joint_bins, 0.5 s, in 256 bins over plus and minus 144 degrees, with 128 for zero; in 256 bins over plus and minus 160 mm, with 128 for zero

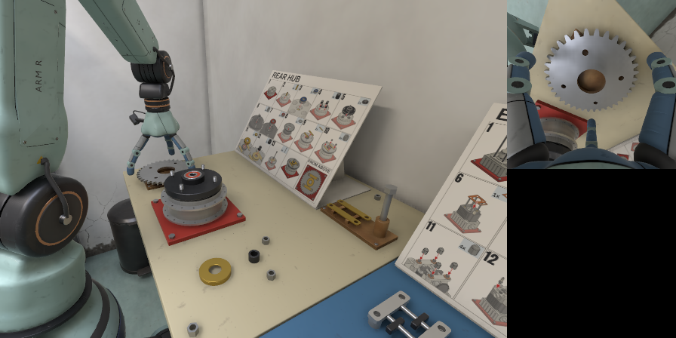R joints -47 -4 126 -11 50 51, 228 236 42, -1 0 -100, 100 4 -1, 142, tips 0 -90 142, 77 45 142, -77 45 142. Torso joints 126. Base. Camera 66 -462 345, 49 76 -42, 84 -54 1

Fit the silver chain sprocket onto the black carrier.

129 130 129 127 125 128 255 128 128 128 128 128 128 128 128 128 128 128 128 128
